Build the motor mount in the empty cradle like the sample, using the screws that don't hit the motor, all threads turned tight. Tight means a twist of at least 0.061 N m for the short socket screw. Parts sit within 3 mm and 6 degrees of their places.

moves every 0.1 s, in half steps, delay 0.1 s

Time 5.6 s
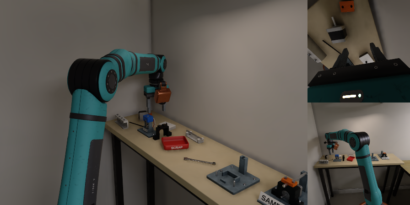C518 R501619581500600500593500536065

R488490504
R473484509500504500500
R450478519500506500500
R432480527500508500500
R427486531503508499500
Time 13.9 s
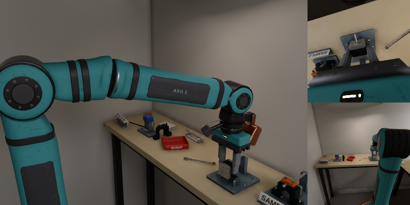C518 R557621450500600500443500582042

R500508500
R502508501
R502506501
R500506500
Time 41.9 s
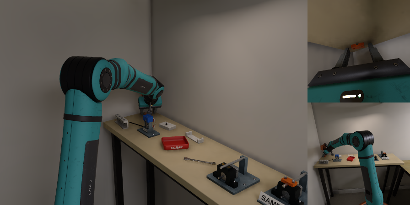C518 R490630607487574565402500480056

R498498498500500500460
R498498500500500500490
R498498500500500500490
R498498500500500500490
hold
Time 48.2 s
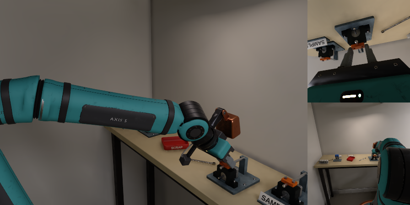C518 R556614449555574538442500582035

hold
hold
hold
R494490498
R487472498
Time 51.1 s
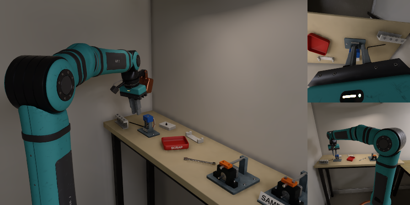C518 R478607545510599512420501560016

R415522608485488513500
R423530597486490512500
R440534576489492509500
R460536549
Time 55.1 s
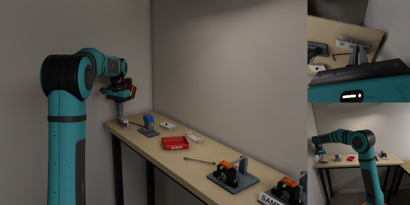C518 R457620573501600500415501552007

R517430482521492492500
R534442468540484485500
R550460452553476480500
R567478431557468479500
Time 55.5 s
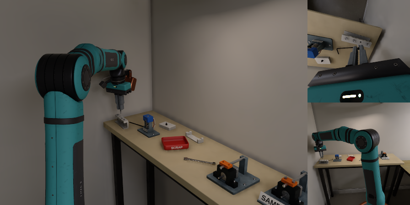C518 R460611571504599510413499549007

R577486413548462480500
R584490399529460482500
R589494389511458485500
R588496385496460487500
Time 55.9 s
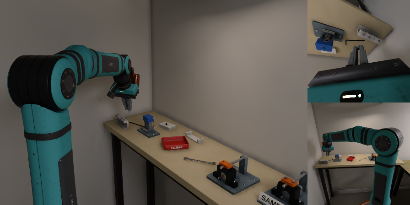C518 R472608559509592539404497530007

R588496380488460486500
R588494379481460483500
R590494376478460481500
R591494378475460479500
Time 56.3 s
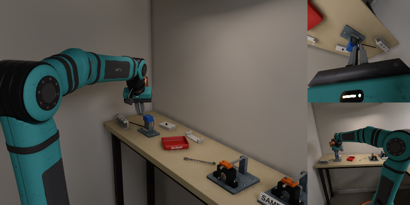C518 R489607537508593536400507503007

R590494378472460476500
R592492378472458474500
R593494377472458470500
R594494378474458468500
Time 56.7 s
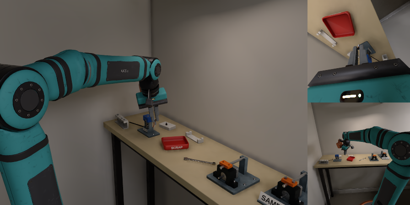C518 R504607517513596525405519477007

R594492379476456466500
R596492379480456467500
R595490380482454468500
R595492381485454469500
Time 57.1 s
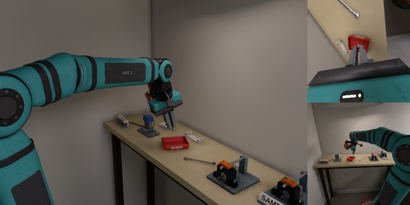C518 R518606499524595519416530454007

R593490384486452470500
R591492384488452473500
R592490384488450478500
R590492385486450488500
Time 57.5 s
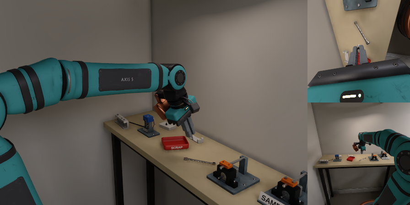C518 R535605478535591520441538429007

R588494384483452498500
R578496390477454517500
R567498395467458533500
R554500409462464543500
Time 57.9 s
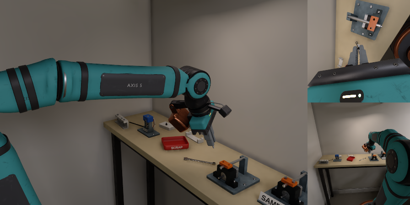C518 R548604461531593522462533414007

R542504424461470543500
R526512445467478534500
R515516465476486524500
R506514482
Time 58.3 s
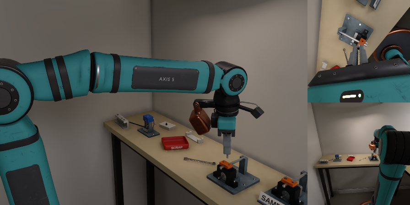C518 R556605448506600506475507403007

hold
R499500496498500502500
hold
hold
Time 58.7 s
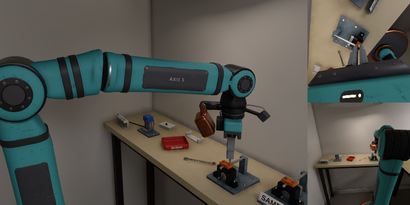C518 R557607446500600500478500402007

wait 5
R498498498
R496498499
hold
hold
R498498498
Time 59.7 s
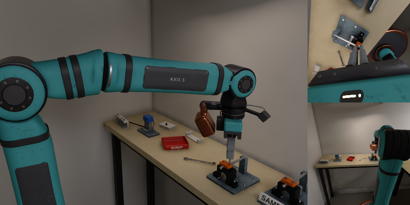C518 R556607446500600500478500403007

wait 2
R498500498
R495504497
R495508497
R495510497
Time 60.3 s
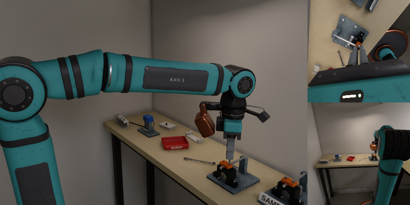C518 R556608446500600500478500403007

R498510498
R498510498
R500510500
R500510498
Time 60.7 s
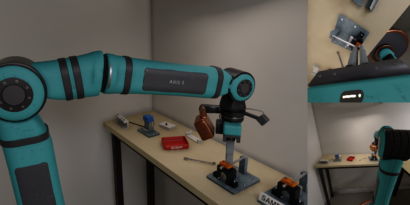C518 R556610446500600500478500403007

R500510498
R498512498
hold
hold
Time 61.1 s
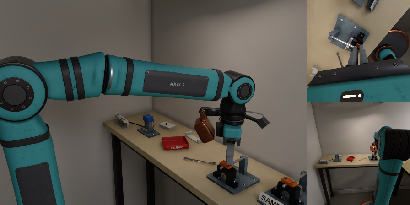C518 R556612446500600500478500403007

R498498498
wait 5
R498498498500542500500
R498498498500586500500
R498498499500622500500
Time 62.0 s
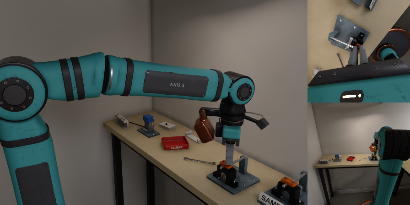C518 R556612446500600500468500405007

R499498498500632500500
R498498497500634500500
R497498497500634500500
R497498498501634498500
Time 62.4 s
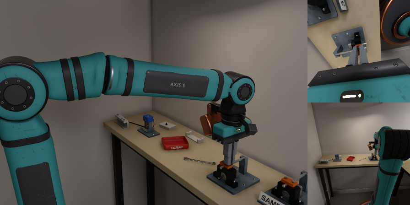C518 R556612446499600500407499462007

R499498497501634498500
R498498498500636500500
R498498498500636500500
R498498498498636500500
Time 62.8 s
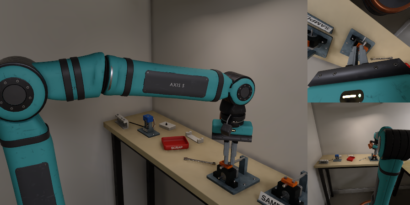C518 R556612446500600500408499539007

R497498497500634500500
R496498498500634500500
R497498497500634500500
R498498499498634499500
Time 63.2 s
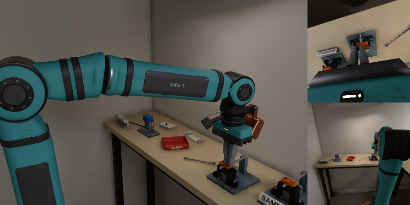C518 R556612446500600501462499593007

R498498499498634499500
R498498500498634500500
R498498498500636500500
R498498498500636500500
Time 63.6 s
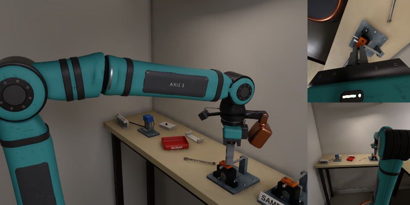C518 R556612446500600500529500596007

R497498499500636500500
R497498499500634500500
R499498499500634500500
R498498499500634500500
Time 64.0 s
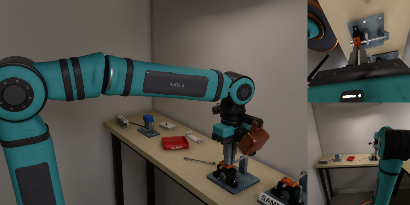C518 R556612446500600500592500538007

R498498499500634500500
R498498498500634500500
R498498498500634500500
R498498498500636500500
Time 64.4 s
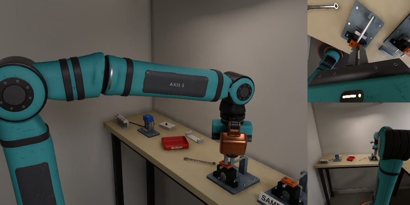C518 R556613446500600500593500462007

R497496499500628500500
R497496499500592500500
hold
hold
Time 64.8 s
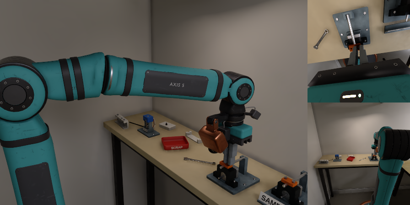C518 R556612446500600500556500417007

hold
hold
R499498497500500500510
R498496499500494500505
R498496499500454500500
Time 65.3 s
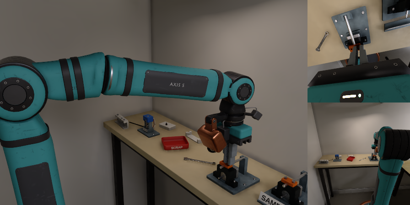C518 R556612446500600500555500417011

R498496499500408500500
R497498498500374500500
R497498497500360500500
R498498497502358499500
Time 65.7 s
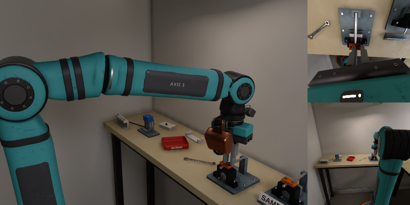C518 R556612446500600500584500445012

R497498499502356499500
R498498498500356500500
R498498500500356500500
R499498498500356500500
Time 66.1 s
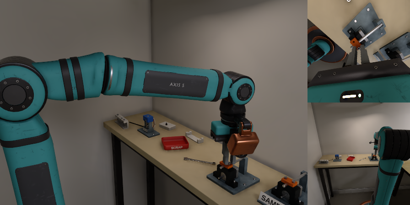C518 R556612446500600500594500535012

R498498499501356498500
R497496498501356498500
R499496498502356499500
R499496498500356500500
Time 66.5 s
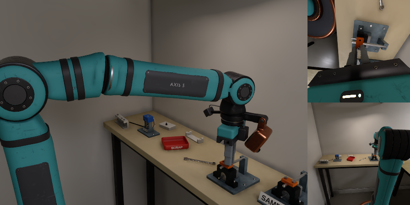C518 R556612446500600500547500588012

R499498498500356500500
R498498498500356500500
R496498497500356500500
R496498499500356500500
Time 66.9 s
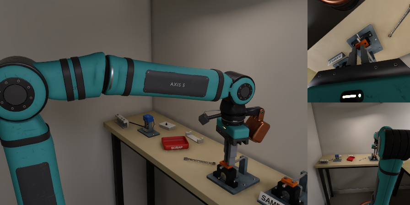C518 R556612446500600500456500590012

R497498498501356498500
R499498499501356499500
R499498498500356500500
R499498498500356500500
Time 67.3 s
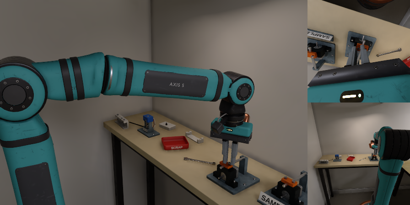C518 R556612446500600500407500537012

R498498498500356500500
R498496498500356500500
R496496499500356500500
R498498499500356500500
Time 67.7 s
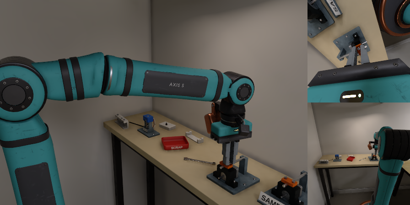C518 R556612446500600500410500456012

R498498499499356502500
R499498498500356500500
R499498498500364500500
R498498499500404500500
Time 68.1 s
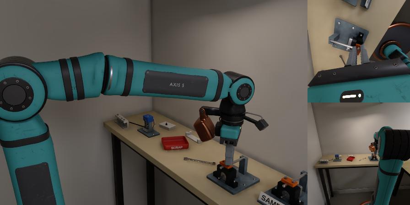C518 R556612446500600500483500402012

R498498498500456500488
R498498498498530500500
R498498498500588500500
R498498498500626500500
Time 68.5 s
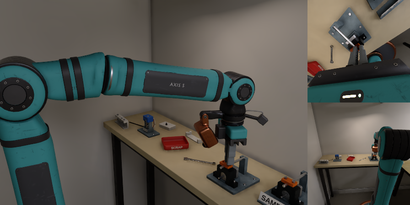C518 R556612446500600500509500400006

R498498498500640500500
R498498499500644500500
R497498499500644500500
R497498500502644499500
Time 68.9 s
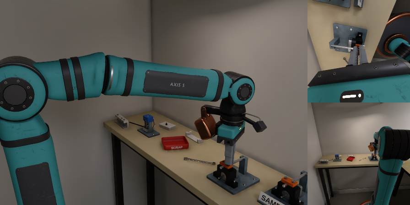C518 R556612446500600500430500429006

R497498497501644498500
R496498498501644498500
R499498498500644500500
R498498498500644500500
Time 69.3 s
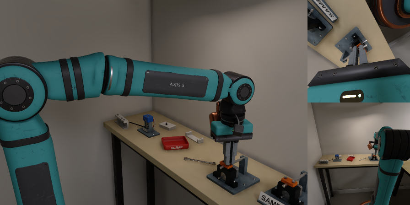C518 R556612446500600500400500504006

R498498498500644500500
R497498499500644500500
R497498499500644500500
R499498499500644500500
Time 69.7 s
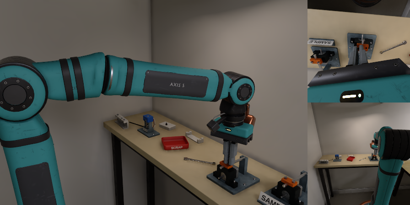C518 R556612446500600500428500570006

R498498499500644500500
R499498497500644500500
R498498498500644500500
R498498498500644500500
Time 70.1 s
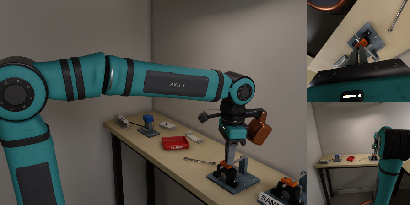C518 R556613446500600500504500600006

R498498499500644500500
R497498499500644500500
R497498500500644500500
R498498499500644500500
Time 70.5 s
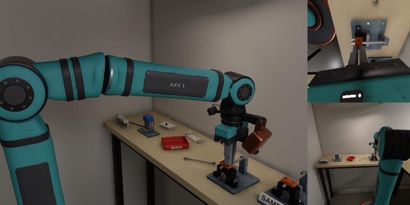C518 R556613446500600500577500564006

R498498499500644500500
R499498498500644500500
R498498498500644500500
R498498498500644500500
